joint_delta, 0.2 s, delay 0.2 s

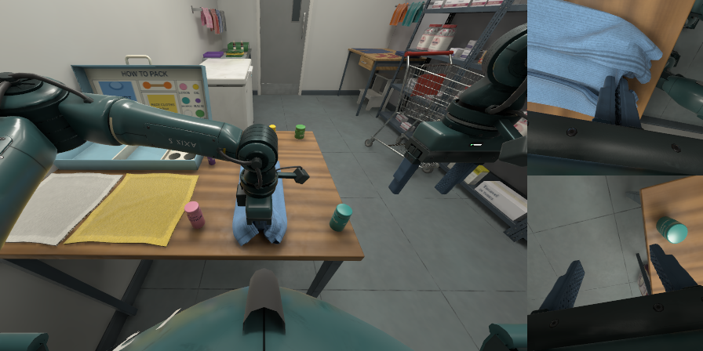R joints 112 71 -89 121 -71 105 -127, 349 -298 168, -2 0 -100, 0 100 0, 81. L joints 102 18 -101 112 -82 79 3, 353 9 43, 1 0 -100, -100 0 -1, 3. Torso joints 272. Base. Head 0 42. Camera 113 0 407, 74 0 -67, 0 -100 0

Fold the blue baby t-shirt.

L532503535548540522544497
